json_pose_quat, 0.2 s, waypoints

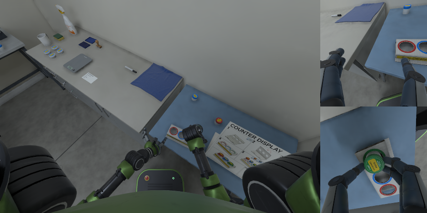R 367 -208 58, 0 0 -100, -70 71 0, 37, tips 0 -27 145, 12 29 147, -12 26 147. L 370 34 100, 85 -11 -51, -28 -92 -28, 126, tips 0 75 146, 12 -74 147, -12 -74 147. Base. Camera 99 0 910, 51 0 -86, 0 -100 0
{"right": {"position": [0.367, -0.208, 0.058], "rotation": [0.001, 0.381, -0.925, 0.002], "gripper": 0.037, "thumb": [0.000, -0.027, 0.145], "index": [0.012, 0.029, 0.147], "middle": [-0.012, 0.026, 0.147]}, "left": {"position": [0.370, 0.034, 0.100], "rotation": [0.051, -0.845, 0.198, -0.494], "gripper": 0.126, "thumb": [0.000, 0.075, 0.146], "index": [0.012, -0.074, 0.147], "middle": [-0.012, -0.074, 0.147]}, "base": [0.000, 0.000, 0.000]}

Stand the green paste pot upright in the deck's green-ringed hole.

{"right": {"position": [0.367, -0.208, 0.049], "rotation": [0.000, 0.381, -0.925, 0.002], "gripper": 0.023, "thumb": [0.000, -0.014, 0.141], "index": [0.012, 0.017, 0.144], "middle": [-0.012, 0.015, 0.144]}, "left": {"thumb": [0.000, 0.074, 0.146]}}
